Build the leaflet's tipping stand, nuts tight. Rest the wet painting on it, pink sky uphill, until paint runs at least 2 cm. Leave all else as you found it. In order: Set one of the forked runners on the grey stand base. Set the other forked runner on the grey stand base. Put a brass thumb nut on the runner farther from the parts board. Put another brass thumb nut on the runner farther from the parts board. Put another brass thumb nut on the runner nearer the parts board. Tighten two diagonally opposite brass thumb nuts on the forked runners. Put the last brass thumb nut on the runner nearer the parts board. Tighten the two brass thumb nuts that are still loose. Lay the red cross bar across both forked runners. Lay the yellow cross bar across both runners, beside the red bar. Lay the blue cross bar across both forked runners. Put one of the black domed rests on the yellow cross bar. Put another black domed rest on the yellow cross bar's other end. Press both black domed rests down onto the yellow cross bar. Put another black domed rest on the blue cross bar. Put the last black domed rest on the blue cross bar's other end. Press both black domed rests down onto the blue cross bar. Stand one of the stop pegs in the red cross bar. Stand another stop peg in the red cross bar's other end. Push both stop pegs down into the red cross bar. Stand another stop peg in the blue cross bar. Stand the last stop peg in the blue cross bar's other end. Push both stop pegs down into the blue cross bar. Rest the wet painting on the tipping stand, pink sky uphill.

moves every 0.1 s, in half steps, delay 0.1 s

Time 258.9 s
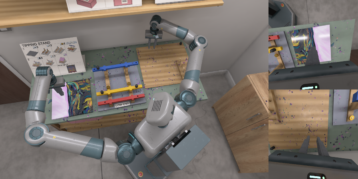C562 R543773495500600500400500502032e616722458 L379764378500600500402500478000e390702293

R623526567501508498500
R623528567501508498500
R621528566500508500500
R621530566500508500500
R621528566503508500500
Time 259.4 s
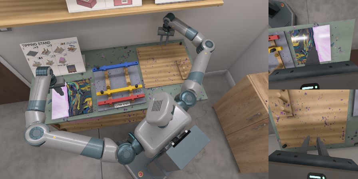C562 R569780509500600499400500507032e630727453 L379764378500600500402500478000e390703294

R620528564503508500500
R620530564501508498500
R620530564501506498500
R620532564501508498500e498506503
R616532562e491502505
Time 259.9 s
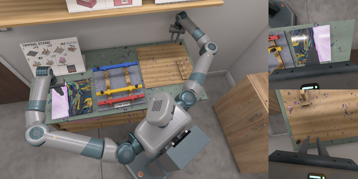C562 R595787524499600499401499513032e636730450 L379764378500600500402500478000e390703294

R609530559503508500500
R591528550
R566522536
R537516521502502497500
R517506508
